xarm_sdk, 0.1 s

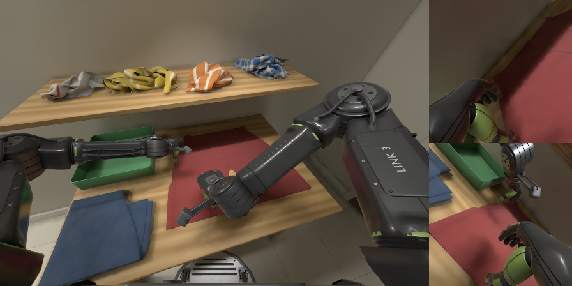R 315 22 129, 2 -3 -100, 88 47 0, 67, tips 15 6 125, 21 88 126, 4 88 125, -12 89 122, -28 90 109. L 550 171 65, 11 -2 -99, -99 9 -11, 68, tips 15 -5 124, 21 -88 126, 4 -88 125, -12 -89 122, -28 -91 109. Base. Head 0 46. Camera 104 1 605, 69 0 -72, 0 -100 0
right.set_servo_cartesian([315.1, 21.6, 129.3, -180.0, 1.9, 118.2])
right.set_gripper_position(596)
right.move_thumb(15.2, 5.7, 124.5)
right.move_index(21.0, 88.0, 125.7)
right.move_middle(4.1, 88.1, 125.1)
right.move_ring(-12.4, 89.1, 121.7)
right.move_little(-27.5, 90.2, 108.7)
left.set_servo_cartesian([549.7, 170.6, 64.6, -173.7, -0.7, -95.3])
left.set_gripper_position(599)
left.move_thumb(14.9, -5.4, 124.5)
left.move_index(21.0, -88.3, 125.7)
left.move_middle(4.1, -87.8, 125.3)
left.move_ring(-12.4, -89.1, 121.6)
left.move_little(-27.5, -90.7, 108.7)
base.move(0.0, 0.0, 0.0)
head.move(-0.1, 45.8)

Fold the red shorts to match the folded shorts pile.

right.set_servo_cartesian([309.3, 49.4, 110.3, -180.1, 2.7, 119.7])
right.set_gripper_position(599)
right.move_thumb(15.3, 5.5, 124.5)
right.move_index(20.9, 88.7, 125.9)
right.move_middle(4.1, 88.5, 125.1)
right.move_ring(-12.5, 89.5, 121.7)
right.move_little(-27.5, 90.1, 108.8)
left.set_servo_cartesian([568.7, 170.6, 61.2, -173.8, -0.3, -94.8])
left.move_thumb(15.4, -5.4, 124.8)
left.move_index(20.9, -88.4, 125.7)
left.move_middle(4.1, -87.6, 125.3)
left.move_ring(-12.5, -89.7, 121.6)
left.move_little(-27.5, -90.8, 108.9)
base.move(0.0, -0.1, 0.0)
